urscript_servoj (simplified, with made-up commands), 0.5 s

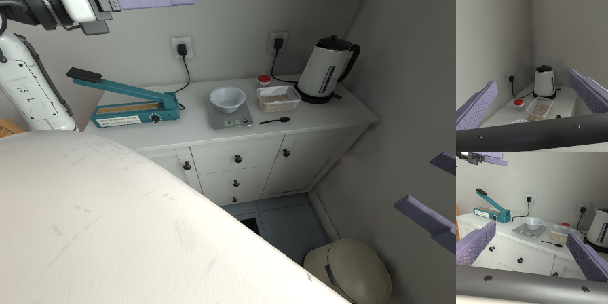R joints 6 26 18 128 -77 77 -37, 400 -132 238, 34 94 -7, 94 -34 -4, 128. L joints 11 46 58 138 -96 82 11, 406 379 398, 96 -28 -7, -27 -96 10, 128. Torso joints 297. Camera 131 44 459, 50 36 -79, 58 -81 0
right: servoj([0.1020, 0.4456, 0.3062, 2.2416, -1.3483, 1.3398, -0.6495])
right: rq_move(0)
left: servoj([0.1889, 0.7985, 1.0089, 2.4081, -1.6841, 1.4296, 0.1853])
left: rq_move(0)
set_torso([0.297])

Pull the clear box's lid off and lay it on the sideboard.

right: servoj([0.0938, 0.4069, 0.2323, 2.2371, -1.4270, 1.2760, -0.5806])
left: servoj([0.1655, 0.7900, 0.9344, 2.3648, -1.6980, 1.4058, 0.1050])
